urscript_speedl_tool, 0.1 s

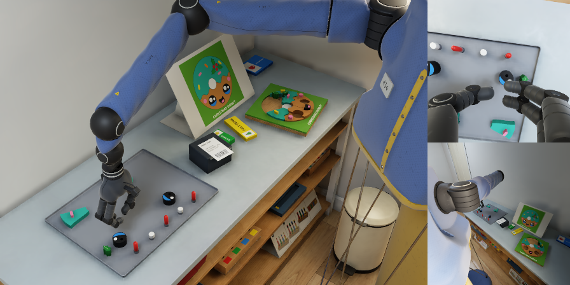R -273 1174 1093, 1 100 0, -56 1 -83, 15, tips 0 -20 158, 15 18 160, -15 18 160. Camera 1276, 1 63 78, 100 -1 0

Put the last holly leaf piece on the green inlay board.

speedl(in_tool([-0.006, 0.186, 0.084, -0.03, 0.02, 0.06]), a=5)
rq_move(230)
set_thumb([0.000, 0.000, 0.000])
set_index([0.000, 0.000, 0.000])
set_middle([0.000, 0.000, 0.000])
